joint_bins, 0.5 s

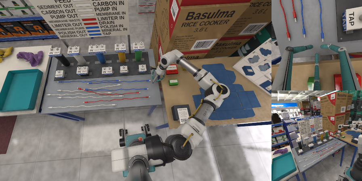R joints 96 58 -93 89 -81 83 -107, 571 -253 818, -4 17 -98, 73 -66 -15, 32, tips 0 -22 200, 20 11 200, -19 11 200. Torso joints 244. Base. Camera 153 -18 1741, 35 -5 -93, -16 -99 0

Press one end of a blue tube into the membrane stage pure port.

149 106 104 117 122 129 59 47 128 128 128 128 128 128 128 128 128 127 128 128 128
